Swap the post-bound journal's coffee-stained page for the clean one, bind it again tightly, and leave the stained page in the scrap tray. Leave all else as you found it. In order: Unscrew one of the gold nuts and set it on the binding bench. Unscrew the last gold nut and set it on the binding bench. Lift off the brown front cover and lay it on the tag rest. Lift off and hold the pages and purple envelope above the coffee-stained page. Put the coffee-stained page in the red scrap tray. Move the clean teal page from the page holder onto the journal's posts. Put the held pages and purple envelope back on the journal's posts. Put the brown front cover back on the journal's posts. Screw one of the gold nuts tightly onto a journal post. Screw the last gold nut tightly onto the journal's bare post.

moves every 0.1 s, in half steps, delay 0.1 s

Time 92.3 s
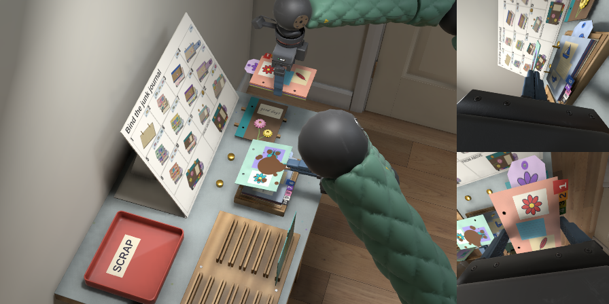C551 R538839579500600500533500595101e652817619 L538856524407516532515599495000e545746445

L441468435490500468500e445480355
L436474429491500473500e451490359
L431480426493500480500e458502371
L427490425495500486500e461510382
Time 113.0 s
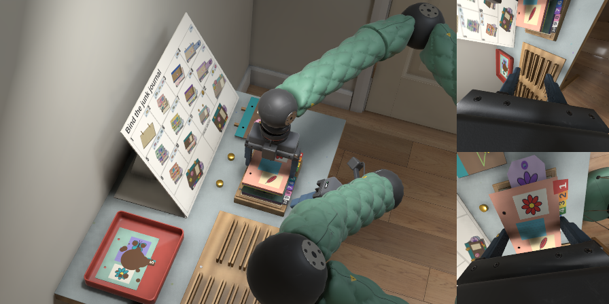C551 R530869531500600499595500468101e627821611 L544852488433571523567571477050e524745386

hold
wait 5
R501498498
R499500498
R499502498
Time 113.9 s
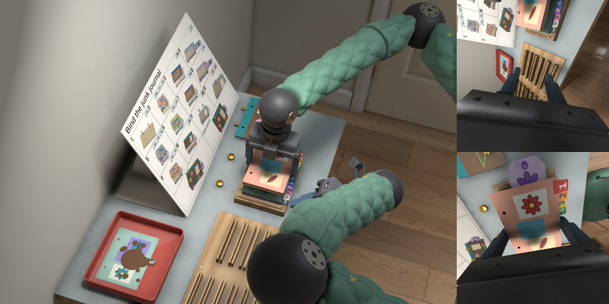C551 R530869532500600499595500468101e627821611 L544852488433571523567571477050e524745386

R501504498
R501506498
R501506498
R501506498
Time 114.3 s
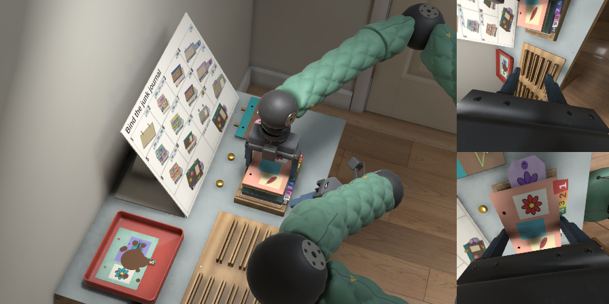C551 R530871532500600499595500468101e627822611 L544852488433571523567571477050e524745386

R501506498
R501506498
R501506496
R501506496
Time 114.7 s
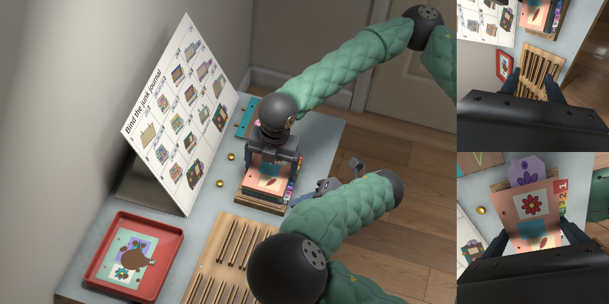C551 R530873532500600500595500468101e627824611 L544852488433571523567571477050e524745386

R501506498
R501506498
R501504498
hold
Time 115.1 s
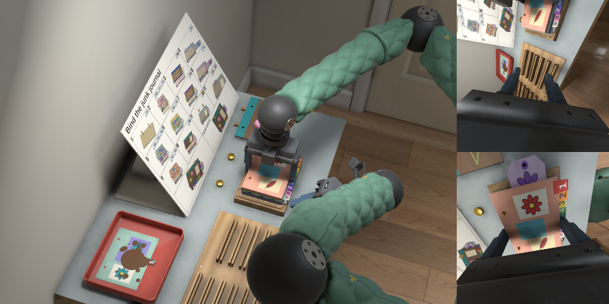C551 R530875532500600499595500468101e627825611 L544852488433571523567571477050e524745386

R501498496
hold
hold
R501498498500502500514
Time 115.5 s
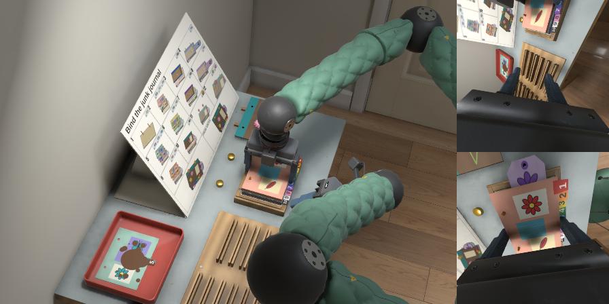C551 R530875532500600500595500469101e627824611 L544852488433571523567571477050e524745386

hold
hold
hold
R501494496
R501484496
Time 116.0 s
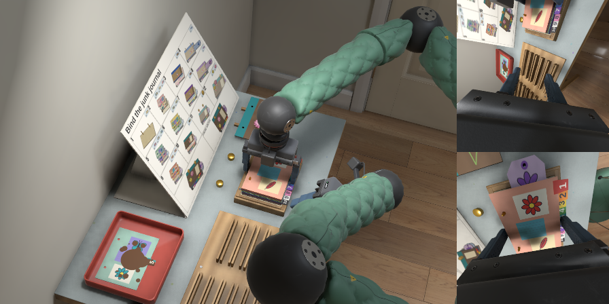C551 R530875532500600500595500468110e627825611 L544852488433571523567571477050e524745386

R501472498e497484497
R501456502e499482498
R501448513e502480499
R498464547e517496507
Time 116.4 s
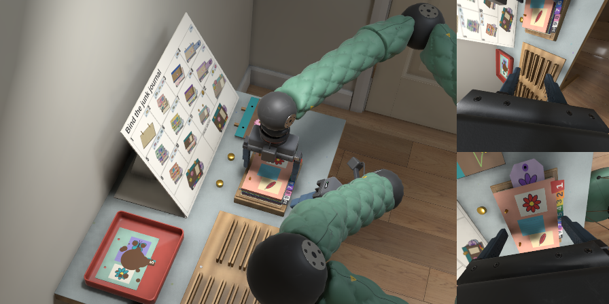C551 R530868532500600500595500468110e628820611 L544852488433571523567571477050e524745386

R495486581e533508515
R493498595
R494498600
R495500598
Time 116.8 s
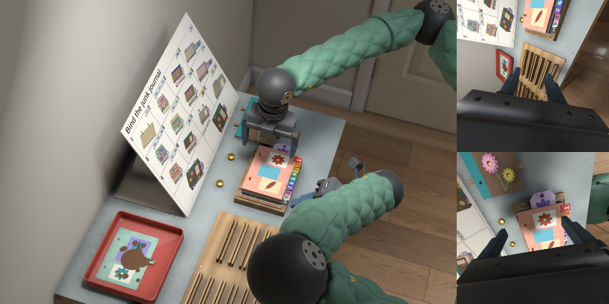C551 R529866547500600500595500468110e635821614 L544852488433571523567571477050e524745386

R495500598
R495500596502500501500
R495502590e521506508
R495516575e513510506
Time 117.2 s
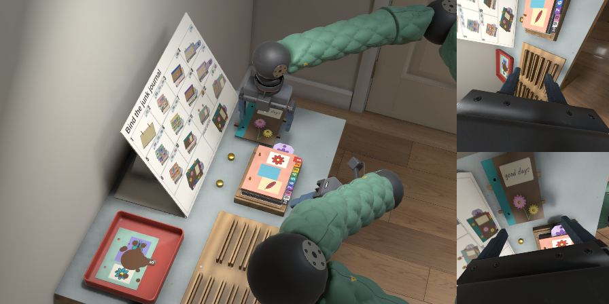C551 R527866569500600499595500468110e643823617 L544852488433571523567571477050e524745386

R496528553e505516503 Le499504504
R499532527
R500522506
R501508498
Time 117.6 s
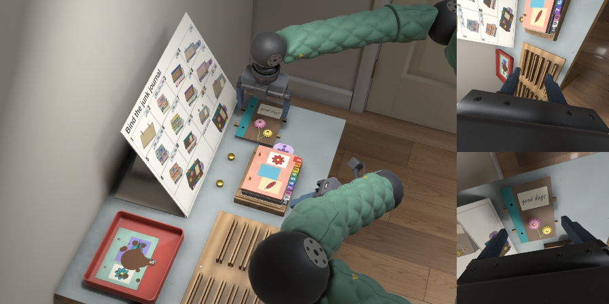C551 R527872582500600500595500468110e647825618 L544852488433571523567571477050e525744386

hold
hold
hold
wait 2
R502508499
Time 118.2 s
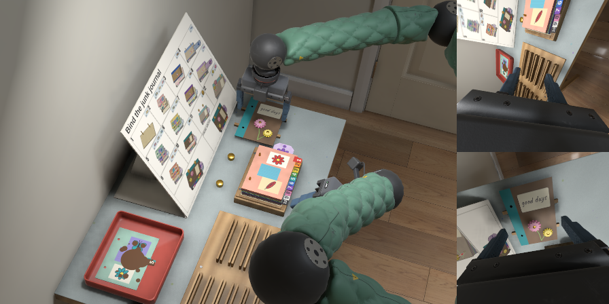C551 R527874582500600500595500468110e647826619 L544852488433571523567571477050e525744386

R502522499
R502532499
R502532501
R502528499
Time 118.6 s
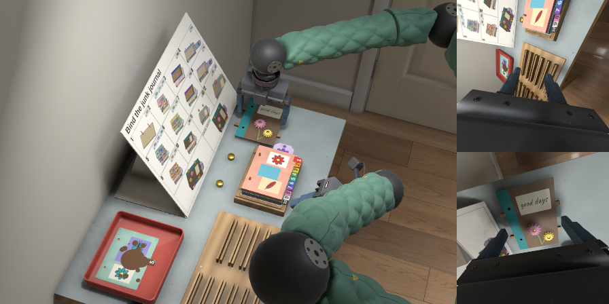C551 R527879582500600500595500468110e648828619 L544852488433571523567571477050e525744386

R503520497
R501510496
hold
R501496498
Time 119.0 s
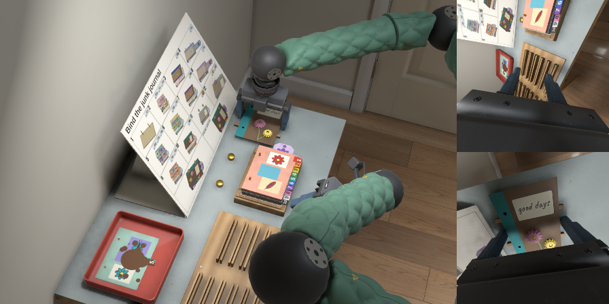C551 R527884582500600500595500468110e648830619 L544852488433571523567571477050e525744386

R501496498500500500460
R501496498500500500460
R501496498500498500460
R501496498502500501460
R501496498502500501490
